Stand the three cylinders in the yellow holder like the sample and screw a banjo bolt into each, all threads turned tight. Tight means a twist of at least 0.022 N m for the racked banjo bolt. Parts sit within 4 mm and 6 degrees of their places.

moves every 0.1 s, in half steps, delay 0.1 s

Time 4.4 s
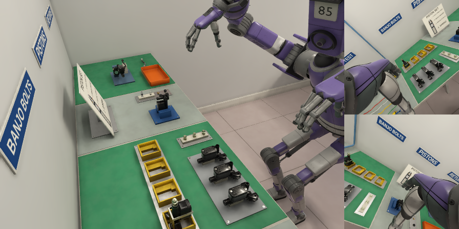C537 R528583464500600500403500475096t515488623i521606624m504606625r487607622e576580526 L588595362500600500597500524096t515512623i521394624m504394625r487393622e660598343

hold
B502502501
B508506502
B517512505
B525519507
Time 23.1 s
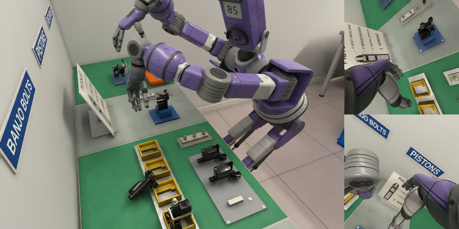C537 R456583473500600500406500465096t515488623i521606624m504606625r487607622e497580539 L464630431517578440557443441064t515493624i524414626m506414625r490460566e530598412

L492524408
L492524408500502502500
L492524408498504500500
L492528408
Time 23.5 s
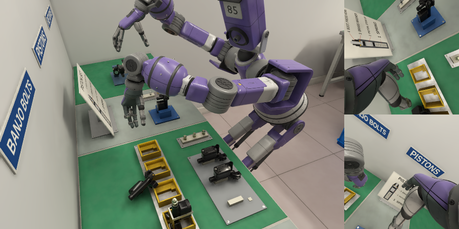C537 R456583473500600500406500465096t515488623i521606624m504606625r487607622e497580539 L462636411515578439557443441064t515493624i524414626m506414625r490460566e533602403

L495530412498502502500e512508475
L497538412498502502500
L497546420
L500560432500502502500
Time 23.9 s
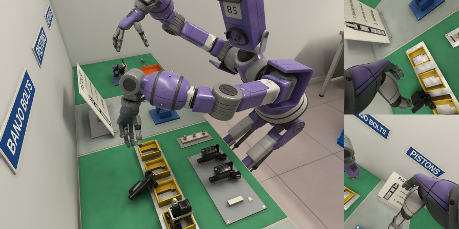C537 R456583473500600500406500465096t515488623i521606624m504606625r487607622e497580539 L461643391514577438556443440064t515493624i524414626m506414625r490460566e536605398

L503568440500502502500
L504564453
L505552467
L503530484
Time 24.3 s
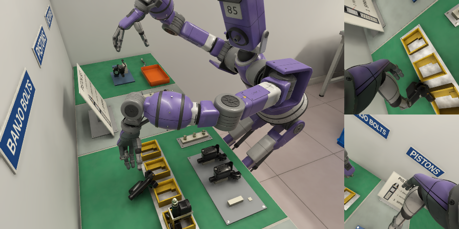C537 R456583473500600500406500465096t515488623i521606624m504606625r487607622e497580539 L461656378512578438556443440064t515493624i524414626m506414625r490460566e538612394

hold
hold
L500500502
L502502500
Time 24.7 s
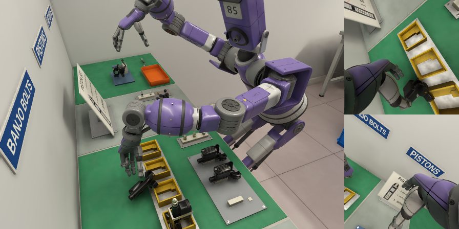C537 R456583473500600500406500465096t515488623i521606624m504606625r487607622e497580539 L461660376512578438556443440064t515493624i524414626m506414625r490460566e539614393

L503512494498500500500
L505524486496500498500
L504530480
L504530478
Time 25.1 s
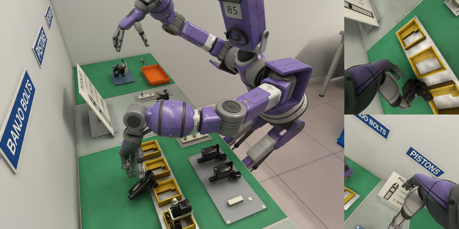C537 R456583473500600500406500465096t515488623i521606624m504606625r487607622e497580539 L462662374512577437555442440064t515493624i524414626m506414625r490460566e539616392

L504526480
L504522482
L503516486
L501510490
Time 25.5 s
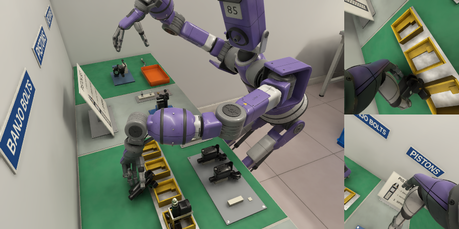C537 R456583473500600500406500465096t515488623i521606624m504606625r487607622e497580539 L463668370513576437555441441064t515493624i524414626m506414625r490460566e540619391

L502506496
hold
L500502498
L500502498500500500500
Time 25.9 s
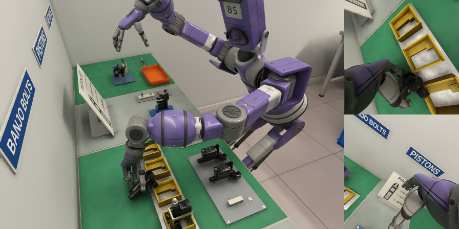C537 R456583473500600500406500465096t515488623i521606624m504606625r487607622e497580539 L463669369513576437555442440063t515493624i524415626m506414625r490460566e540619391

Lt500496500i500502500m500503500
Lt500494500i500505500m500505500
Lt500494500m500505500
Lt500495500i500505500m500505500
Lt500501500i500505500m500505500
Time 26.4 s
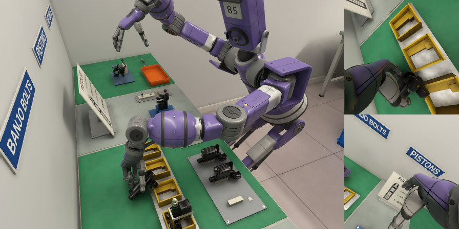C537 R456583473500600500406500465096t515488623i521606624m504606625r487607622e497580539 L463670369513576437555442440055t515488624i524419626m506418625r490460566e540619391

Lt500501500i500505500m500505500
Li500505500m500499500
Lt500495500i500502500m500502500
Lt501484498i499505499m500506498r500500498
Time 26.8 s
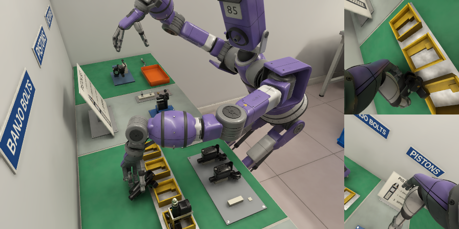C537 R456583473500600500406500465096t515488623i521606624m504606625r487607622e497580539 L463670369513576437555442440052t515489624i524424626m506421626r490460566e540619391

Lt501474496i499510498m500512497r500500497
Lt501473495i499512498m499513497
Lt501473494i499515497m499514496r500500497
Lm499515496r500500497
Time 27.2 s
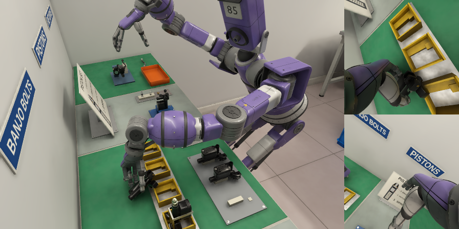C537 R456583473500600500406500465096t515488623i521606624m504606625r487607622e497580539 L463670369513576437555442440048t515485624i524424625m506422625r490460563e540619391

hold
Lr500500497
hold
hold
